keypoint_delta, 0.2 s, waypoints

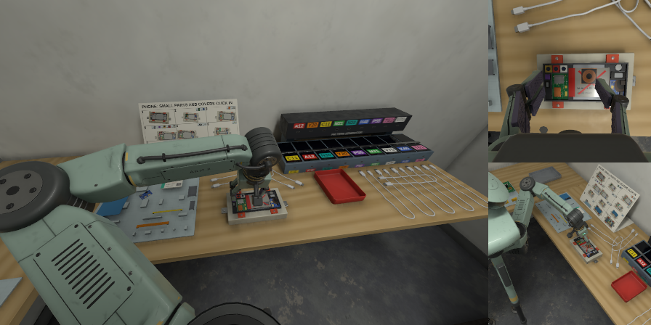R 13 431 387, -10 93 34, 99 6 12, 82. Base. Camera 518, 0 62 79, 100 0 0

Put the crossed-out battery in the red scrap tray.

R529506506500500497500500499 B500500500
